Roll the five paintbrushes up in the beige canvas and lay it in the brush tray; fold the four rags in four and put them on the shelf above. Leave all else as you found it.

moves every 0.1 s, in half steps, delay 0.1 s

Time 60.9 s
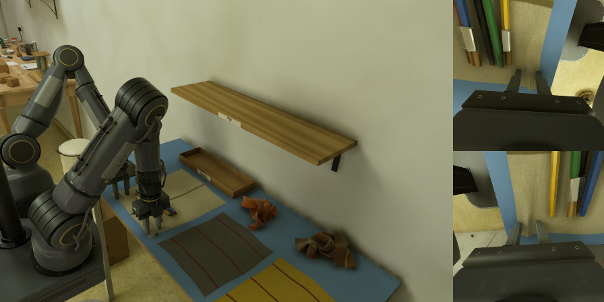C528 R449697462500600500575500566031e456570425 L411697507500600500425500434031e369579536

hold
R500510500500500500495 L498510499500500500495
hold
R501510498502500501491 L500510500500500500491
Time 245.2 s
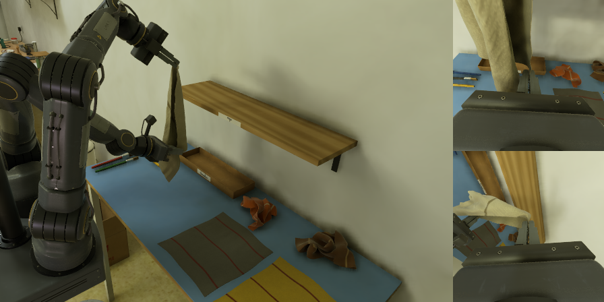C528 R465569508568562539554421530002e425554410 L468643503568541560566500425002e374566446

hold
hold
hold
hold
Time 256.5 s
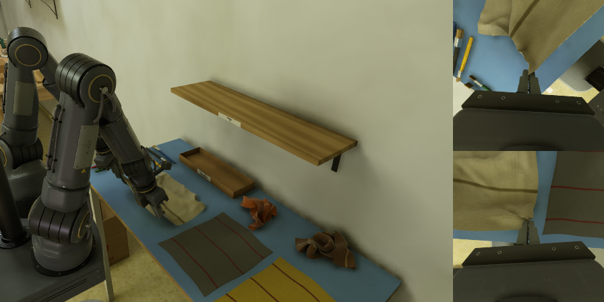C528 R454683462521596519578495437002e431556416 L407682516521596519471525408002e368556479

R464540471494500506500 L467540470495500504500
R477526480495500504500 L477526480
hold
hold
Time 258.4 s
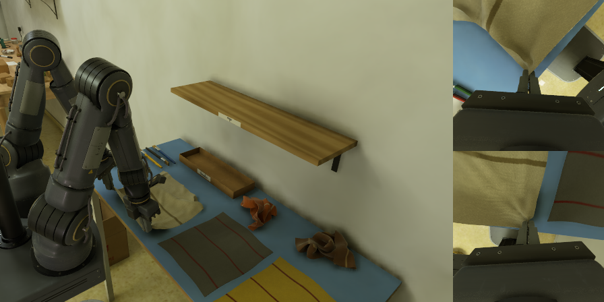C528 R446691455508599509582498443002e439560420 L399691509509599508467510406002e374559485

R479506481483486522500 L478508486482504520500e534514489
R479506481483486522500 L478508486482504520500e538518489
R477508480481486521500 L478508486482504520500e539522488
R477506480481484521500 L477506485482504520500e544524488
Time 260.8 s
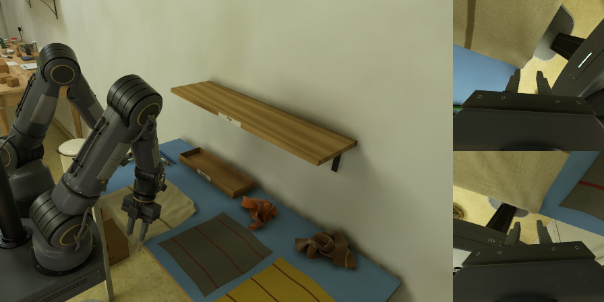C528 R439690447479596482590512459034e453566417 L390691503482597484462478410034e387566477

R501472498501500498500 L492470507503502499500
R502476501502500497500 L493472508
R503478506506500494500 L492472509502504497500
R509480517507500492503 L495474513503506495497
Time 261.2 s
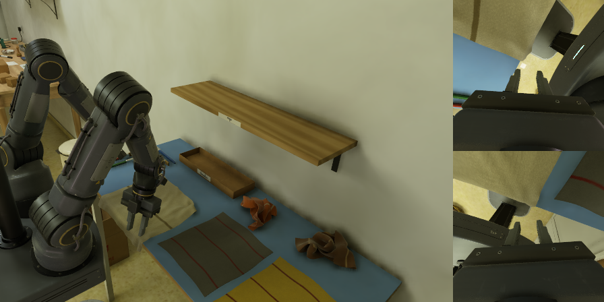C528 R439684446480597483590511459034e449563411 L389684505482597485461479410034e381562474

R515482527507500492500 L498476515504508493500
R521482537508500491500 L501476519503508495500
R528484548508500491500 L504476521503508495500
R533486555508500491500 L505476524506508494500
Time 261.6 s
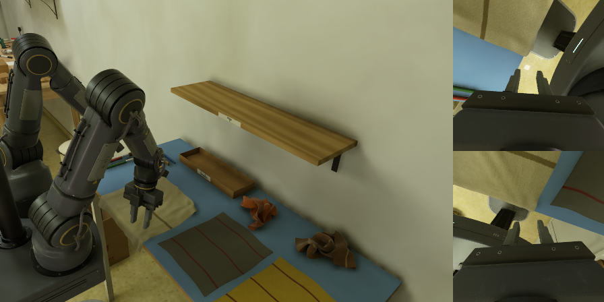C528 R442681450485598487591508459037e447562409 L389680507486598487456482412034e374559473

R536488562508500491500 L508476527506506494500
R540486571509500491500 L508478530503506495500
R543488579509500491503 L509480533503508495500
R546492585508500491500 L513480535504508493497
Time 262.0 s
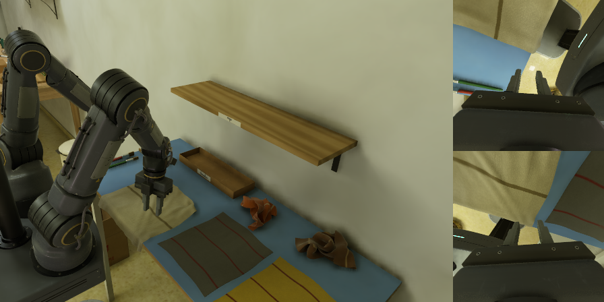C528 R451678464492600494591504460037e448563414 L390674514489599491451487414031e370558474

R549494592508500491500 L514480536504508493500
R549496592508500491500 L514482536503506495500
R529498558506500494500 L508490523
R509498521
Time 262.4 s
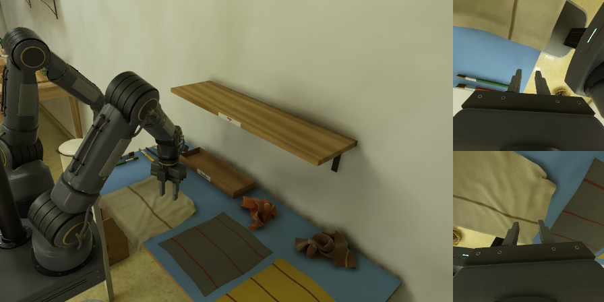C528 R461676483499600499592501460040e452567425 L394670521493600494445491417028e368557478

hold
hold
hold
hold
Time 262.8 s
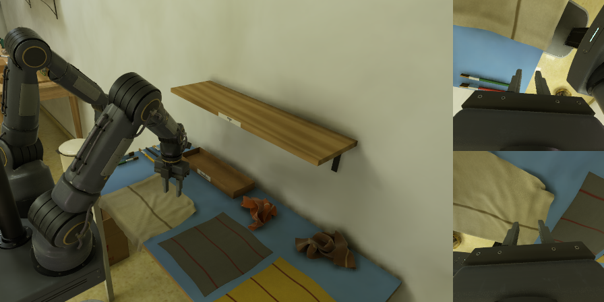C528 R462676486500600500592500460040e452568426 L394670522493600494445491417028e369557478

L500498500501500498500
L502494501502502497500
L505486503502502497500
L510476506504502493500
L515466511507504492500
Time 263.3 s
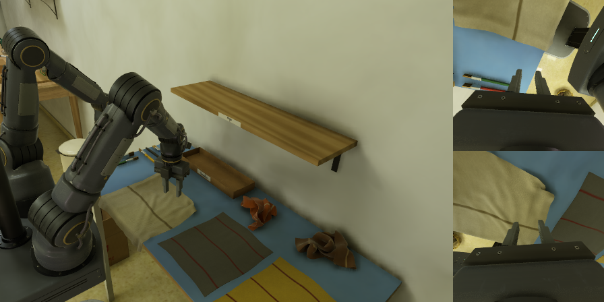C528 R462676486500600500592500460040e452568426 L395669523495600495444493417028e367556478

L518456513509504489500e454488497
L519448515508504486500e441486503
L518442517507506483500e433486508
L520436518507506483500e428490514
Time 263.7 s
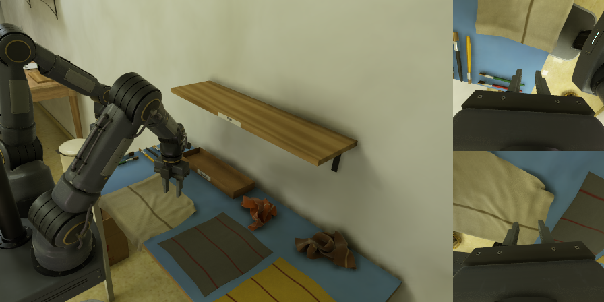C528 R462676486500600500592500460040e452568426 L399660526503600500442502419028e358554477

L520434518506504481500e423494523
L516434520505504480500e421498531
L514438524504504481500e421502543
L510444526501504482500e425508556
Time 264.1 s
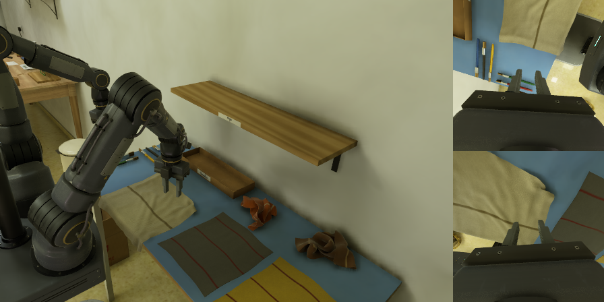C528 R462676486500600500592500460040e452568426 L403646530517598504440514421028e341552482

L511454529500504484500e431514567
L511464529497502485500e441522577
L515478531495502488500
L517494530493504492500e468532594
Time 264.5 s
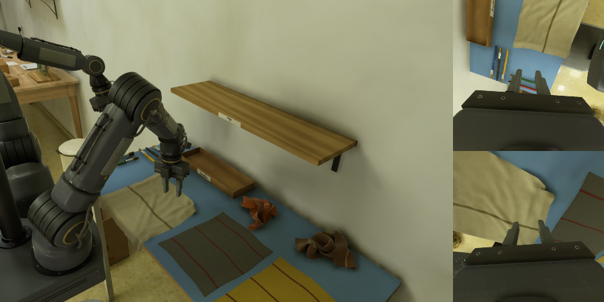C528 R462676486500600500592500460040e452568426 L406636536529596503440521422028e326555495

L522508531493504496500e484538599
L529522526493504501500e503540600
L534534521493504505500e522540595
L539546517493504508500e540542589
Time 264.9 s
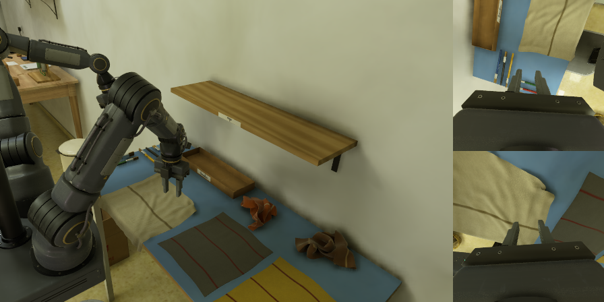C528 R462676486500600500592500460040e452568426 L411638543532595497439518423028e322563515

L542556510496506511500e552542579
L544562504498506515500e564540570
L542564498500508516500e571536558
L541564493503508515500
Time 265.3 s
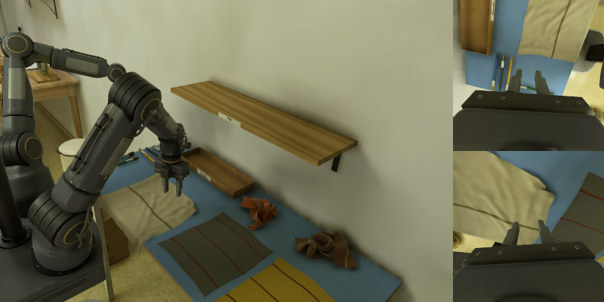C528 R462676486500600500592500460040e452568426 L420649546524597492434510425028e333572533

L538564489505508516500
L536558486506508517500
L533554486507508516500e574526516
L527548485508506514500
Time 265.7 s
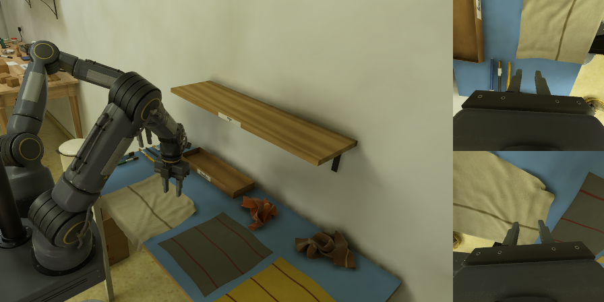C528 R462676486500600500592500460040e452568426 L428663545511599493429503430028e348579542

L520538488509506509500
L515530490507506508500
L511522492506504506500
L507514492504502505500
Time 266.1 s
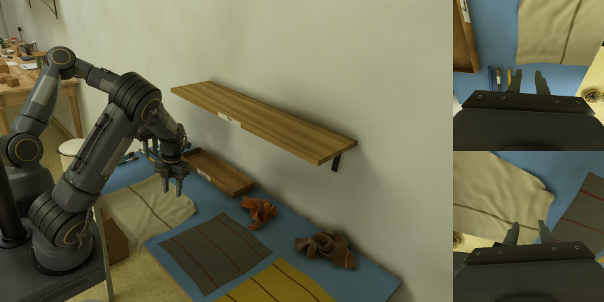C528 R462676486500600500592500460040e452568426 L433672542502600498426500433028e360583543

hold
hold
L498498499
hold
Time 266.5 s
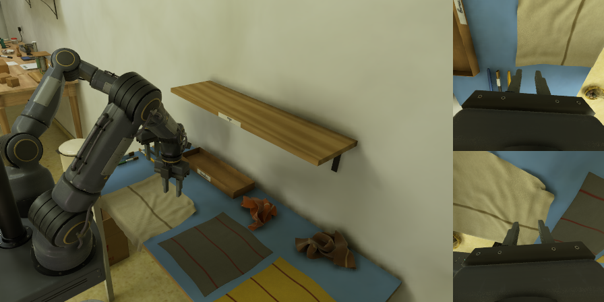C528 R462676486500600500592500460040e452568426 L434674542500600500425500434028e363584543

R502504505 L501504498
R510520531 L507524499
R518536554 L516546500
R519544561 L519554499
R518542554 L516550500
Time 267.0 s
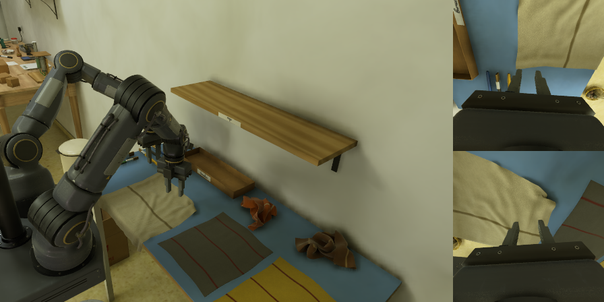C528 R464680492500600500592500460040e455572433 L436679542500600500425500434028e366587544

R512536539 L510542499
R509534528 L506538497
R505532516 L503536495
R505532507 L502534497
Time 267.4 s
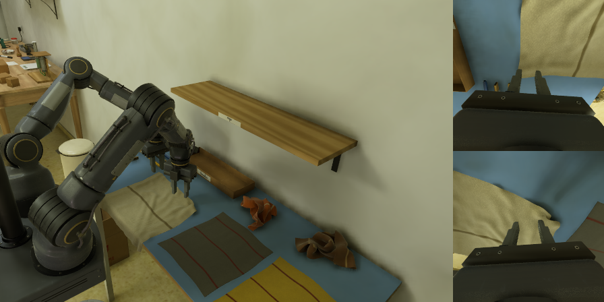C528 R468689502499600500592500460040e457580443 L439689542500600500425500434028e371592546

R503532504 L502532497
R501530503 L499528497
R502522501 L499520497
R500514500 L499512497
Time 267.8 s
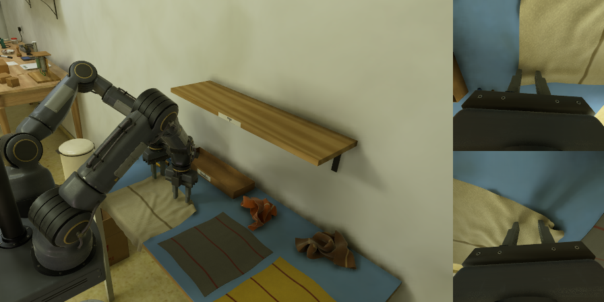C528 R468696503500600500592500460040e459584447 L439696541500600500425500434028e373595547

L499506497
R500502500
R502502501 L502504501
R505502503 L504504505
